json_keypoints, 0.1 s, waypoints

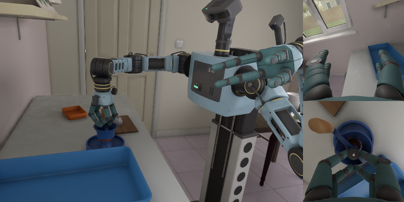R 552 -62 125, 0 0 -100, -63 77 0, 20, tips 19 -17 131, 19 19 131, -19 5 126, -19 -6 127. L 414 439 423, 97 0 -22, -6 -96 -26, 112, tips 19 66 131, 19 -66 131, -19 -66 131, -19 66 131. Base. Camera 757 735 495, -44 -84 -31, -89 44 7
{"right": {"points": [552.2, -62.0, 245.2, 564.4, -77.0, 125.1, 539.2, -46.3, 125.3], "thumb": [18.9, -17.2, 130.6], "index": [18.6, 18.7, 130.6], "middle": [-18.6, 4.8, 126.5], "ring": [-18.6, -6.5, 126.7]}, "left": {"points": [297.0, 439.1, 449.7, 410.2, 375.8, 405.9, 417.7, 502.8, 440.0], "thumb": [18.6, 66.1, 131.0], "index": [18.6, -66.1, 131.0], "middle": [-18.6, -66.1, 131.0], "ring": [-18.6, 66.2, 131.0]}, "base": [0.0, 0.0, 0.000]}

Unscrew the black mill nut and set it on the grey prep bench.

{"right": {"points": [537.4, -54.7, 245.8, 548.9, -55.2, 125.7, 524.9, -54.2, 125.9], "thumb": [18.7, -0.1, 123.5], "index": [18.6, -4.3, 120.6], "middle": [-18.6, -4.2, 121.5], "ring": [-18.6, 2.5, 121.7]}, "left": {"points": [296.3, 438.2, 450.1, 409.6, 375.0, 406.4, 417.1, 501.9, 440.6]}, "base": [-0.1, 0.1, 0.000]}
